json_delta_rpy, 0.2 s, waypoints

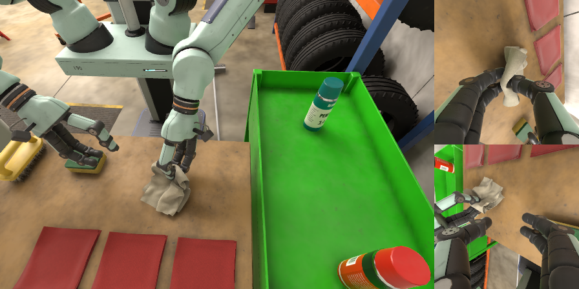R 586 98 909, 10 58 -81, 7 -81 -58, 60, tips 0 -42 177, 15 41 178, -15 40 178. L 605 285 855, 47 -22 -86, 78 -36 51, 0, tips 0 9 177, 15 -8 178, -15 -8 178. Camera 872 433 1345, -60 -6 -80, -8 100 -2

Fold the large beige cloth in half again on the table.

{"right": {"position": {"x": -0.8, "y": -0.3, "z": -1.0}, "thumb": {"thumb_x": 0.0, "thumb_y": -0.3, "thumb_z": 0.0}, "index": {"index_x": 0.0, "index_y": 0.2, "index_z": 0.0}, "middle": {"middle_x": 0.0, "middle_y": 0.2, "middle_z": 0.0}}, "left": {"position": {"x": -29.1, "y": 12.0, "z": -24.0}, "rotation": {"roll": -1.7, "pitch": -2.9, "yaw": 0.0}, "thumb": {"thumb_x": 0.0, "thumb_y": -28.7, "thumb_z": -16.7}, "index": {"index_x": 0.0, "index_y": 22.4, "index_z": -11.5}, "middle": {"middle_x": 0.0, "middle_y": 22.9, "middle_z": -11.7}}}
